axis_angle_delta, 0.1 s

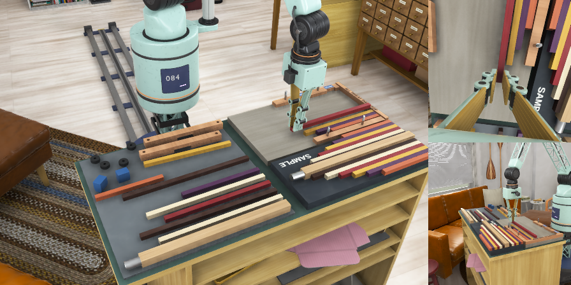R 706 245 73, -1 0 -100, 100 8 -1, 14. Camera 1735 -456 927, -74 29 -61, 37 93 0

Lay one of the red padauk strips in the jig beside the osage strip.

position: 0.1 0.2 -1.6; rotation: 1.00 0.05 -0.03 0.3; gripper: 0.8
